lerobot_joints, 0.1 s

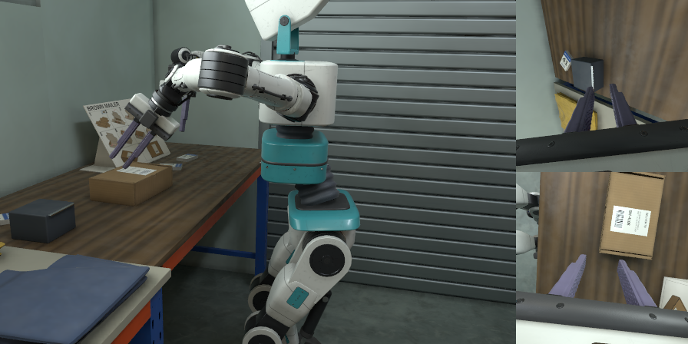R joints 110 61 -100 102 -70 82 -35, 469 -255 214, 8 27 -96, 97 -26 1, 60. L joints 117 62 -112 132 -116 70 -15, 492 239 209, 62 0 -79, -79 0 -62, 30. Torso joints 331. Base. Camera 90 1382 483, 4 -97 -25, -100 -5 3
{"right_j1.pos": 110.3, "right_j2.pos": 60.9, "right_j3.pos": -100.4, "right_j4.pos": 101.7, "right_j5.pos": -70.0, "right_j6.pos": 81.8, "right_j7.pos": -35.0, "right_grip.pos": 47, "left_j1.pos": 117.4, "left_j2.pos": 62.2, "left_j3.pos": -112.1, "left_j4.pos": 131.8, "left_j5.pos": -115.8, "left_j6.pos": 70.4, "left_j7.pos": -14.8, "left_grip.pos": 23, "t1.pos": 331.0, "forward.pos": 0.0, "left.pos": 0.0, "turn_left.pos": 0.0}

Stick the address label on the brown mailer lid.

{"right_j1.pos": 110.6, "right_j2.pos": 61.2, "right_j3.pos": -100.3, "right_j4.pos": 101.7, "right_j5.pos": -69.7, "right_j6.pos": 82.6, "right_j7.pos": -35.2, "right_grip.pos": 47, "left_j1.pos": 117.3, "left_j2.pos": 62.1, "left_j3.pos": -112.1, "left_j4.pos": 131.8, "left_j5.pos": -115.8, "left_j6.pos": 70.5, "left_j7.pos": -14.7, "left_grip.pos": 23, "t1.pos": 331.0, "forward.pos": 0.2, "left.pos": -0.1, "turn_left.pos": 0.0}
